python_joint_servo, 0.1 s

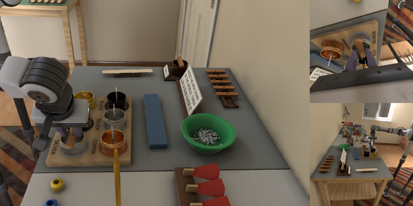R joints 112 80 -90 101 -74 97 -100, 486 -351 78, 0 43 -90, -100 -1 0, 27. Torso joints 652. Base. Camera 647 -869 529, 6 82 -57, 100 -5 5
arm.servo_j([1.953, 1.404, -1.567, 1.760, -1.296, 1.691, -1.746])
arm.gripper.move(0.027)
torso.move(0.652)
base.move(0.000, 0.000, 0.000)

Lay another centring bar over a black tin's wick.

arm.servo_j([1.945, 1.440, -1.524, 1.766, -1.250, 1.720, -1.721])
arm.gripper.move(0.032)
